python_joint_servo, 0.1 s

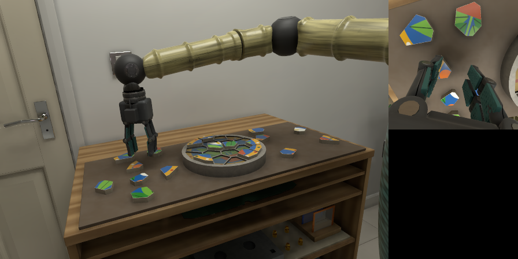R joints 97 9 80 83 99 83 -62, 757 179 72, -1 0 -100, -70 -71 1, 50. Torso joints 633. Base. Camera 74 440 343, 79 -53 -30, -57 -82 -7
arm.servo_j([1.699, 0.155, 1.402, 1.452, 1.721, 1.443, -1.090])
arm.gripper.move(0.050)
torso.move(0.633)
base.move(0.000, 0.000, 0.000)

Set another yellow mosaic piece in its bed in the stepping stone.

arm.servo_j([1.683, 0.112, 1.395, 1.411, 1.706, 1.426, -1.131])
